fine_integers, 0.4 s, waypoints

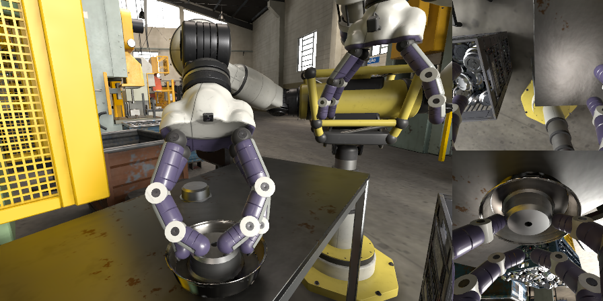R 1048 -399 63, 49 17 -86, -33 94 0, 70, tips 29 -46 235, 29 50 235, -29 16 227, -29 -17 228. L 668 -98 215, 0 0 -100, -49 -87 0, 202, tips 29 117 235, 29 -117 235, -29 -117 235, -29 117 235. Camera 1321 -304 257, -94 -25 -22, -25 97 -3
104769,-39933,6307,-4363,25688,1196,7038,2946,-4642,23520,2948,4955,23482,-2948,1646,22700,-2948,-1731,22753,66779,-9808,21521,30412,-7877,13,20170,2948,11683,23455,2948,-11665,23461,-2948,-11664,23461,-2948,11682,23453

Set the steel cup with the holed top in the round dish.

104781,-39935,6231,-4365,25693,1204,8454,2946,-5170,23475,2948,5530,23472,-2948,4680,23399,-2948,-4666,23352,66788,-9807,21510,30411,-7876,11,20170,2948,11683,23455,2948,-11665,23461,-2948,-11664,23461,-2948,11682,23453
